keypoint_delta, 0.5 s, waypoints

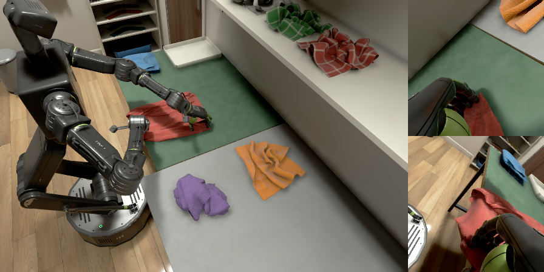R -302 981 838, 0 100 0, -25 0 97, 39, tips 15 20 124, 21 75 125, 4 74 125, -12 75 122, -27 77 109. L -16 987 907, 2 100 1, -95 2 -33, 62, tips 15 -8 124, 21 -85 126, 4 -85 125, -13 -85 122, -28 -88 109. Base. Camera 1803, 0 76 65, 100 0 0

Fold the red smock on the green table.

R501500499497501509502501493t500504500i500496500m500496500r500494500l500495500 L499503500518500506483501494t501494500i500504500m500505500r500505500l500505500 B500500500
